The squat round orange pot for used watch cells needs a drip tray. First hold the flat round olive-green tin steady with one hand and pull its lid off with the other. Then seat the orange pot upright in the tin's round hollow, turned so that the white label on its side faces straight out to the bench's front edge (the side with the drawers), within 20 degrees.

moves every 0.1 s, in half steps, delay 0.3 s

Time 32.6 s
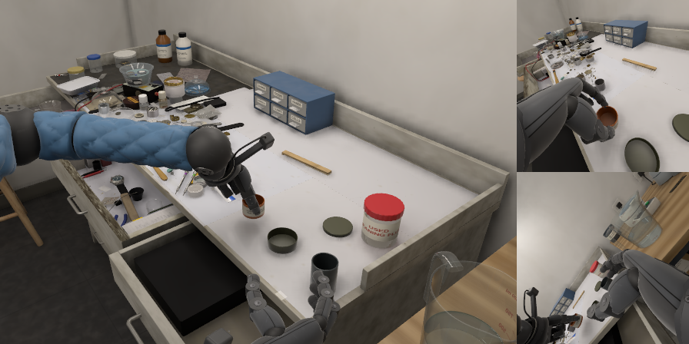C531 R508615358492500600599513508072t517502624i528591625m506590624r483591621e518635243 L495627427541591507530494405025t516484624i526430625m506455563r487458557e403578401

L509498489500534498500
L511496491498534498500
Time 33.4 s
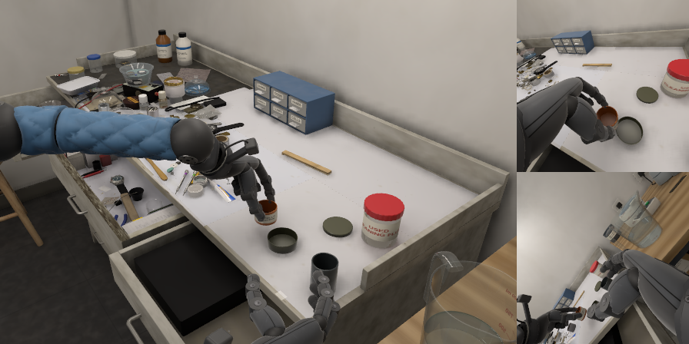C531 R508615358492500600599513508072t517502624i528591625m506590624r483591621e518635243 L501626422539591485476494403025t516484624i526430625m506455563r487458557e396576401

L513500490498534500500
L513500490498534500500
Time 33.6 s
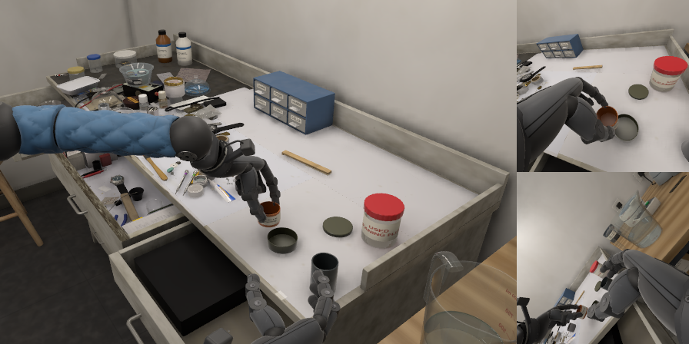C531 R508615358492500600599513508072t517502624i528591625m506590624r483591621e518635243 L503626420536591479460494408025t516484624i526430625m506455563r487458557e396576401

L514498488500534500500e524498501
L511500489500534500500e526496501
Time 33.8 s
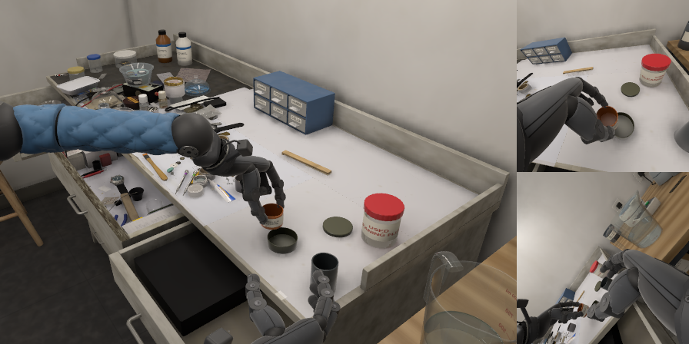C531 R508615358492500600599513508072t517502624i528591625m506590624r483591621e518635243 L504627419534591475451494413025t516484624i526430625m506455563r487458557e396576401

L509500491500530498500
L509502491500526498500t503489499r500499500
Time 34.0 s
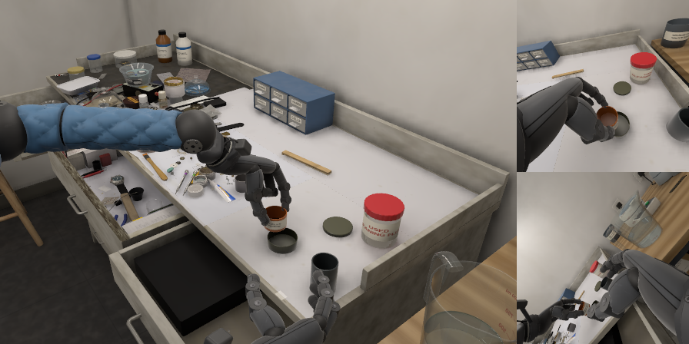C531 R508615358492500600599513508072t517502624i528591625m506590624r483591621e518635243 L506627417530591470440493420025t516484624i526430625m506455563r487458557e397576401

L507504491500518500500
L505504493500510500500
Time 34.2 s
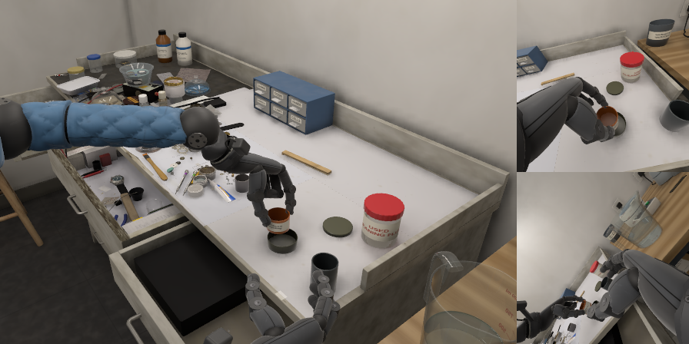C531 R508615358492500600599513508072t517502624i528591625m506590624r483591621e518635243 L508627416526591466430493428025t516484624i526430625m506455563r487458557e399575401

L500502496
hold
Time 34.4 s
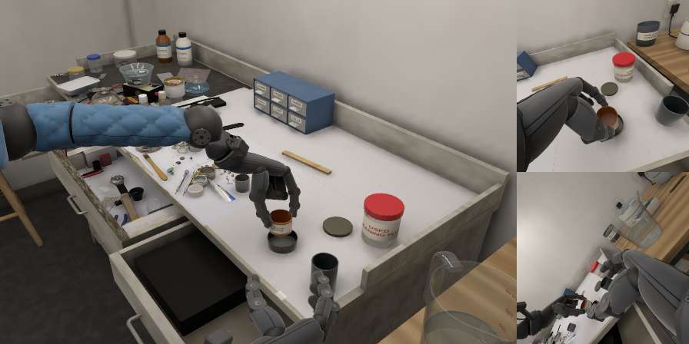C531 R508615358492500600599513508072t517502624i528591625m506590624r483591621e518635243 L509627415523591464424494435025t516484624i526430625m506455563r486457557e400576401

L496500500
hold
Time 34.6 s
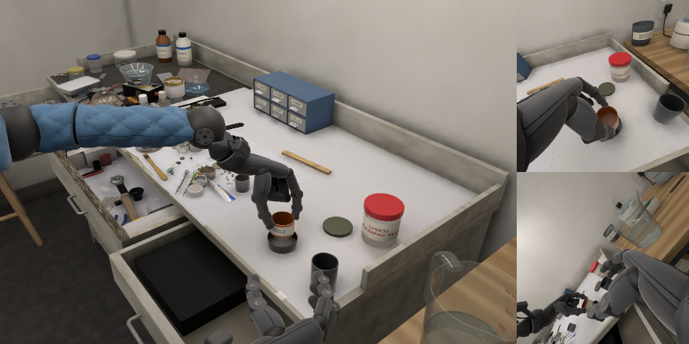C531 R508615358492500600599513508072t517502624i528591625m506590624r483591621e518635243 L510628414522591464422494437025t517484624i526429625m506455563r486457557e402576401

L498502500
L500510500
L500518500
L500524502
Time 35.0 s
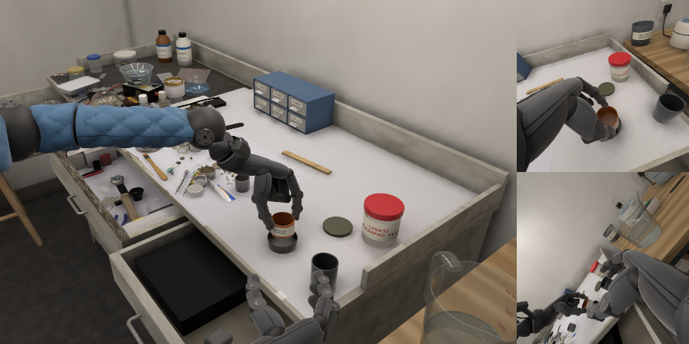C531 R508615358492500600599513508072t517502624i528591625m506590624r483591621e518635243 L510628414522591464422494437025t517484624i526430625m506455563r486457557e402577401

L498524502
L498520500
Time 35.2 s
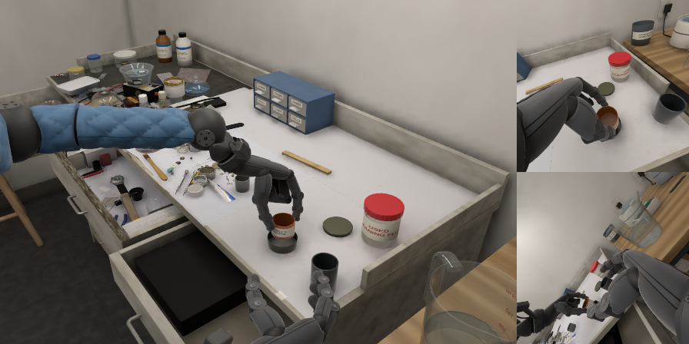C531 R508615358492500600599513508072t517502624i528591625m506590624r483591621e518635243 L510629414522591464422494437025t517484624i526429625m506455563r486457557e402577401

L496514498
L496508498
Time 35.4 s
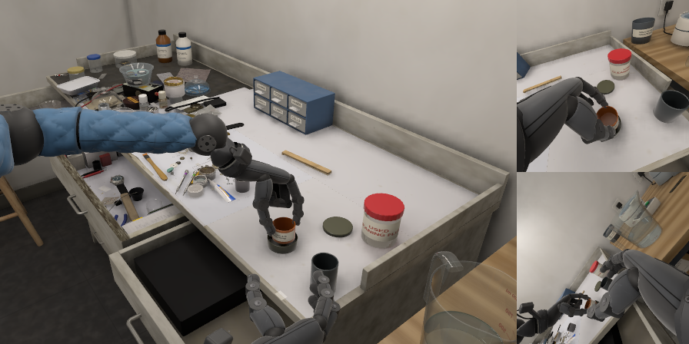C531 R508615358492500600599513508072t517502624i528591625m506590624r483591621e518635243 L510632415522591464422494437025t517484624i526429625m506455563r486457557e403578401

L498504500
hold
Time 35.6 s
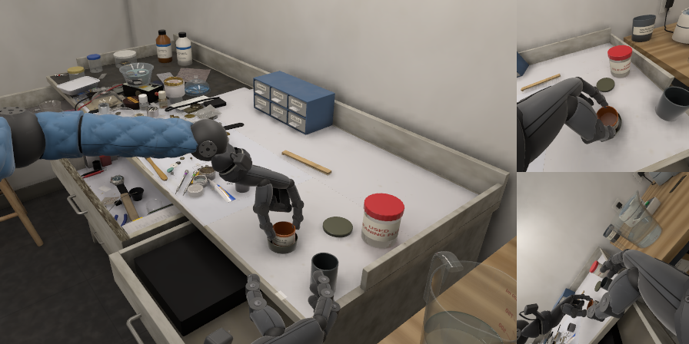C531 R508615358492500600599513508072t517502624i528591625m506590624r483591621e518635243 L510635415522591464422494437025t517484624i526429625m506455563r486457557e403579400

hold
hold
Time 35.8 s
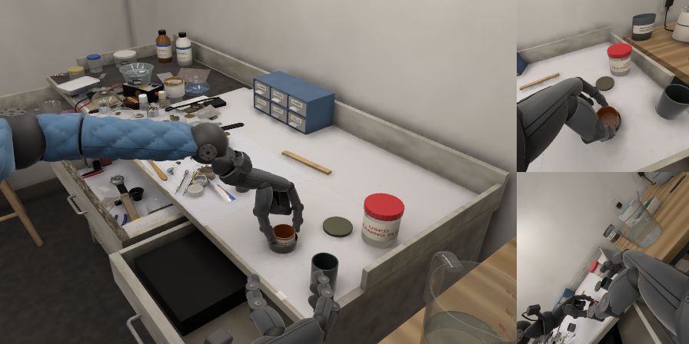C531 R508615358492500600599513508072t517502624i528591625m506590624r483591621e518635243 L510635414522591464422494437025t517484624i526429625m506455563r486457557e403580400

L496500500t501494499i500506499
Lt499500500i500501500
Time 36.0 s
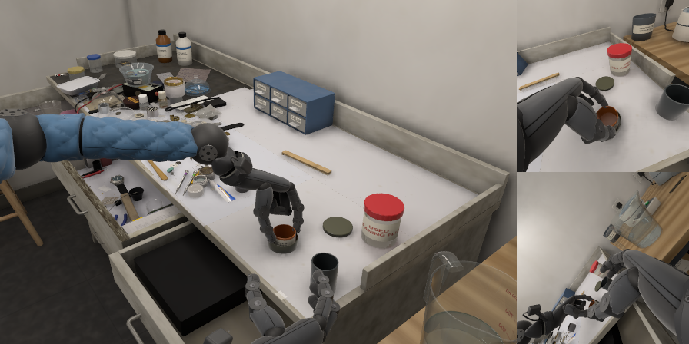C531 R508615358492500600599513508072t517502624i528591625m506590624r483591621e518635243 L510635415522591464422494437026t517484624i526429625m506455563r486457557e403580400

Lt500501500i500499500
Lt500501500i500498500
Lt500502500i500498500
Lt500503500i500498500
Lt500507500i501490500m500501504r500501504
Lt500508500i501488500m500500506r500501505
Lt500504500m500500506r500501505
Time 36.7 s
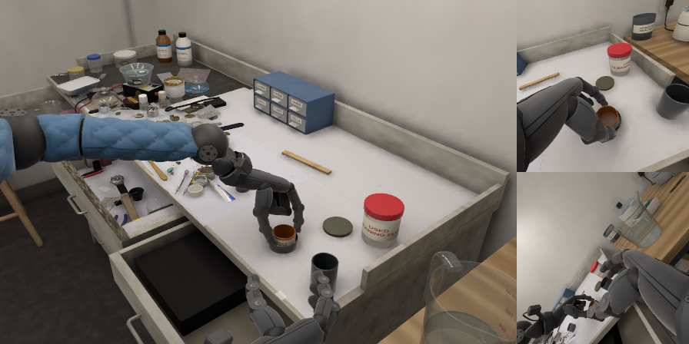C531 R508615358492500600599513508072t517502624i528591625m506590624r483591621e518635243 L510636415522591464422494437029t517486624i526427625m506455563r486457557e403580400

Lm500500506r500501505
Li500499500m500501505r500501504
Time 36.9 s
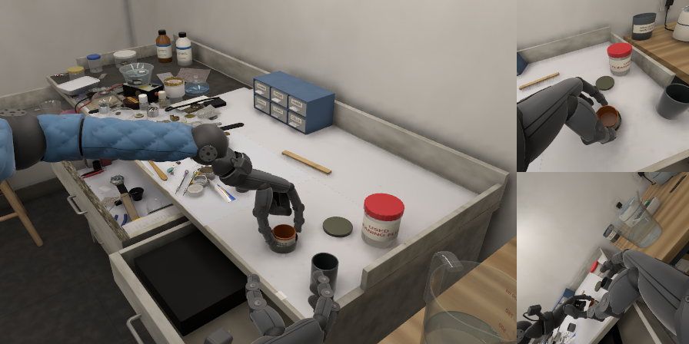C531 R508615358492500600599513508072t517502624i528591625m506590624r483591621e518635243 L510636415522591464422494437033t517489624i526424625m506455564r486457558e403580400

Lm500501504r500501504
L496490500
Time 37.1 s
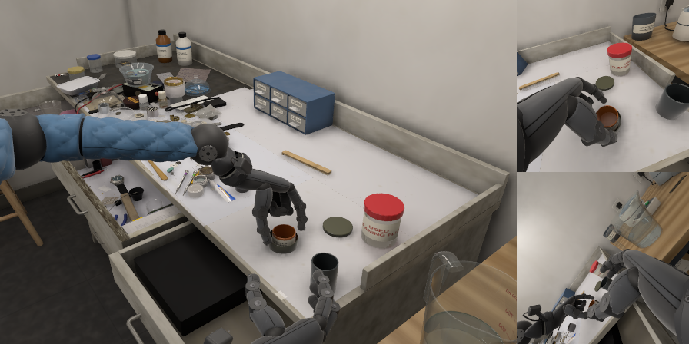C531 R508615358492500600599513508072t517502624i528591625m506590624r483591621e518635243 L510636415522591464422494437042t517493624i527415625m506455570r487458562e403580400

L496472498m500500501
L493450495
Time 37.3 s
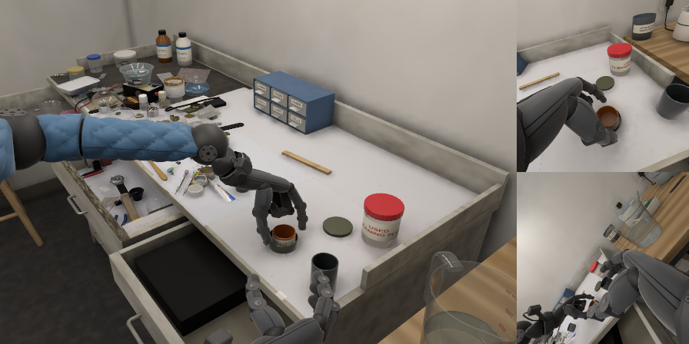C531 R508615358492500600599513508072t517502624i528591625m506590624r483591621e518635243 L510636415522591464422494437041t517493624i527415625m506456573r487459564e403580400

L485432490
L476424483e484470502
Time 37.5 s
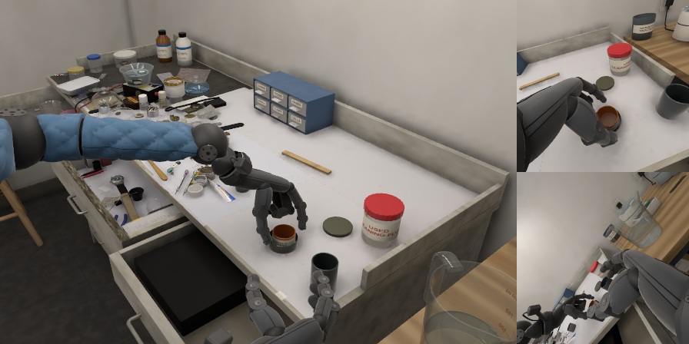C531 R508615358492500600599513508072t517502624i528591625m506590624r483591621e518635243 L510635415522591464422494437041t517493624i527415625m506457574r487460566e403580400

L469424474e480468502
L465436472
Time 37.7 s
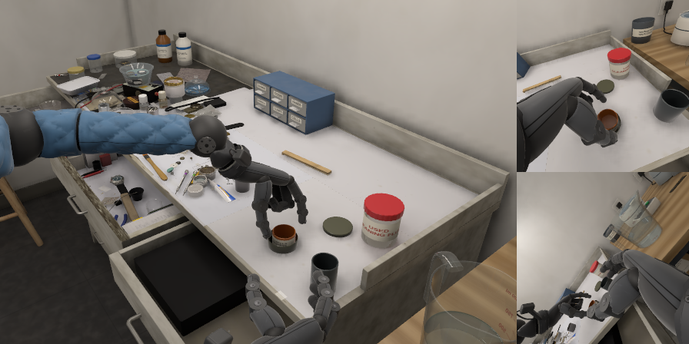C531 R508615358492500600599513508072t517502624i528591625m506590624r483591621e518635243 L510630414522591464422494437041t517493624i527415625m506456575r487460567e402578401

L465450472
L469464476
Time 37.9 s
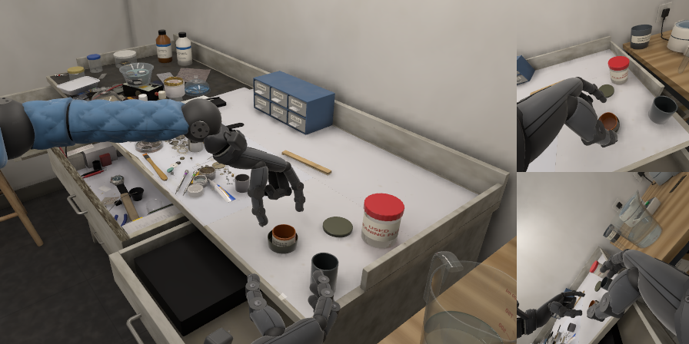C531 R508614358492500600599513508072t517502624i528591625m506590624r483591621e518635243 L508621412522591464423494437041t517493624i527415625m506456575r487460567e399574401

L476476481
L485486488
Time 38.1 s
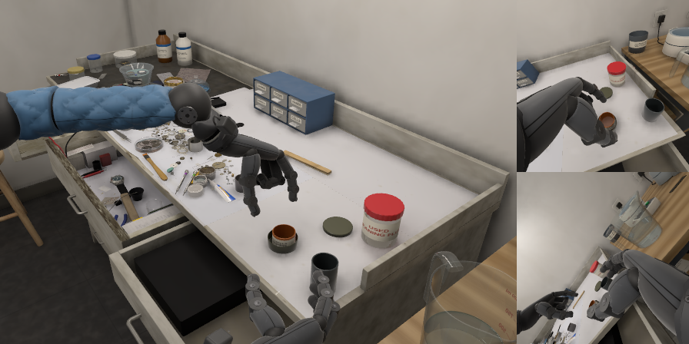C531 R508615358492500600599513508072t517502624i528591625m506590624r483591621e518635243 L503613408522591464423494437041t517493624i527415625m506456575r487460567e393570400

L493494495
L496498500
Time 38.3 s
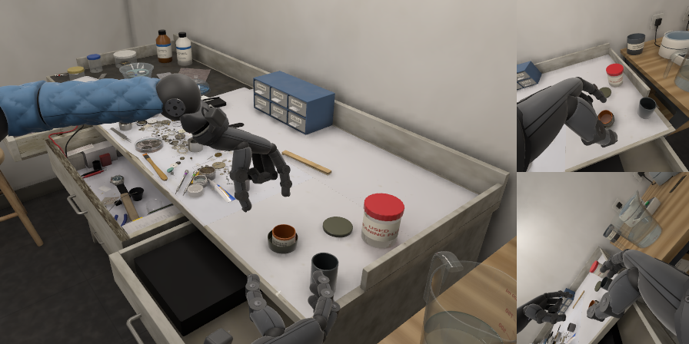C531 R508615358492500600599513508072t517502624i528591625m506590624r483591621e518635243 L500609406522591464423494437041t517493624i527415625m506456575r487460567e390570400

hold
hold
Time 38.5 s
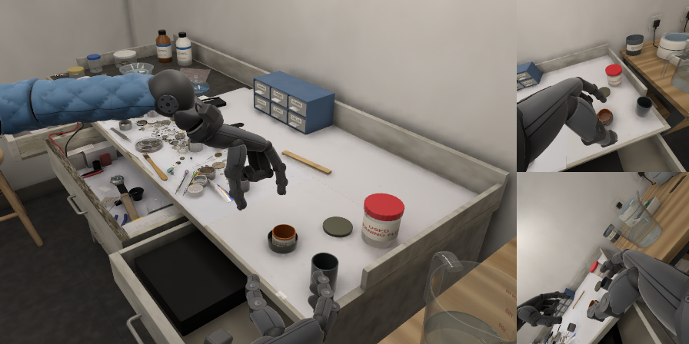C531 R508615358492500600599513508072t517502624i528591625m506590624r483591621e518635243 L499608405522591464423494437041t517493624i527415625m506456575r487460567e389569400

hold
hold
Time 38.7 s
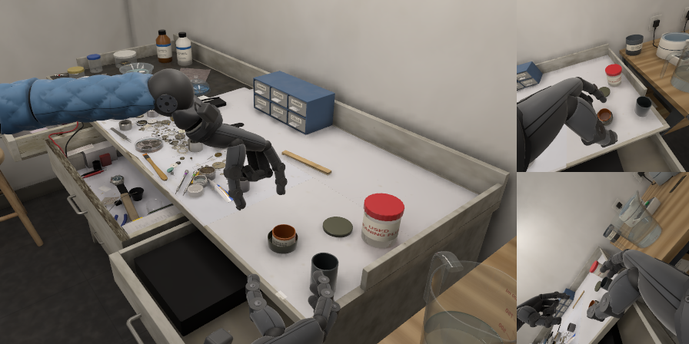C531 R508615358492500600599513508072t517502624i528591625m506590624r483591621e518635243 L499608405522591464423494437041t517493624i527415625m506456575r487460567e389569400

hold
hold
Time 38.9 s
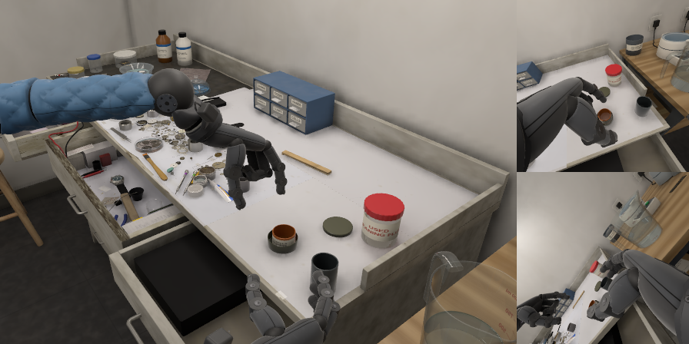C531 R508615358492500600599513508072t517502624i528591625m506590624r483591621e518635243 L499608405522591464423494437041t517493624i527415625m506456575r487460567e389569400

hold
hold
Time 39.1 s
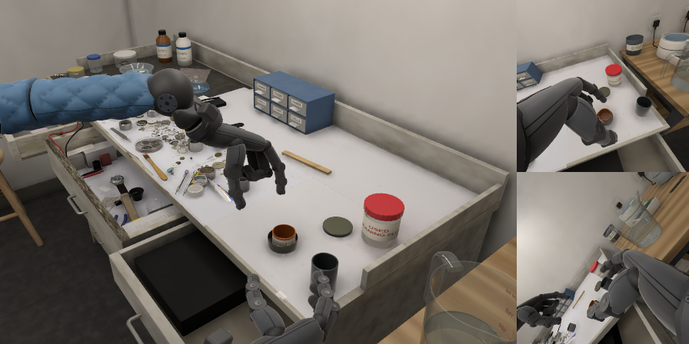C531 R508615358492500600599513508072t517502624i528591625m506590624r483591621e518635243 L499608405522591464422494437041t517493624i527415625m506456575r487460567e389569400

hold
hold
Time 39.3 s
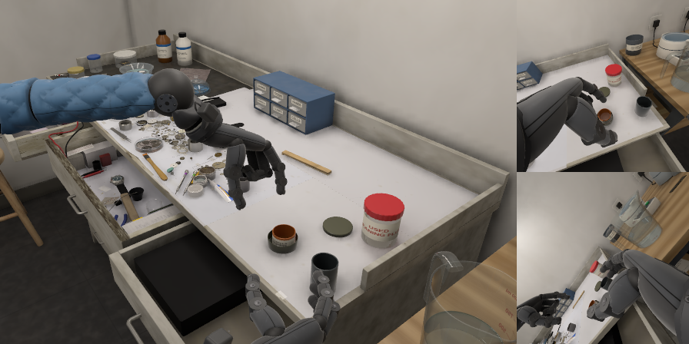C531 R508615358492500600599513508072t517502624i528591625m506590624r483591621e518635243 L499608405522591464422494437041t517493624i527415625m506456575r487460567e390569400

done
